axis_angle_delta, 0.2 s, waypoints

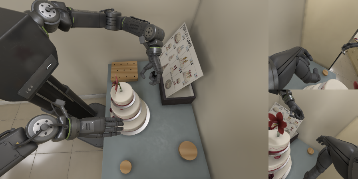R 439 -64 475, 3 23 -97, 91 40 13, 81, tips 13 -27 93, 18 106 93, 4 107 95, -11 107 91, -25 103 73. L 525 158 471, -33 -73 -59, -92 38 5, 15, tips 14 -20 90, 14 -59 91, 5 -37 62, -8 -34 56, -17 -33 50. Base. Camera 617 -114 953, -23 40 -89, 92 37 -7

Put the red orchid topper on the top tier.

right position: 0.0 0.0 0.0; rotation: 0.82 0.56 0.07 0.1; thumb: 0.0 0.0 0.0; index: 0.0 0.0 0.0; ring: 0.0 0.0 0.0; little: 0.0 0.0 0.0
left position: 0.0 0.0 0.0; gripper: 2.9; thumb: -0.1 1.1 0.1; index: -0.1 -1.1 0.2; middle: 0.0 0.0 0.0; ring: 0.0 0.0 0.0; little: -0.1 0.0 -0.1
base: 0.0 0.0 0.0
